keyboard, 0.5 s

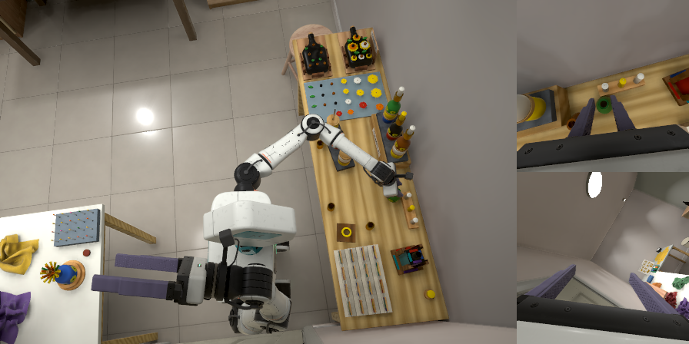R -330 671 62, -97 -24 8, -20 91 36, 128. L 427 1583 465, 45 89 -1, -2 0 -100, 38. Base. Camera 1694, -10 94 33, 99 10 0

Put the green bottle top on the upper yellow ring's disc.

L> f24 e1
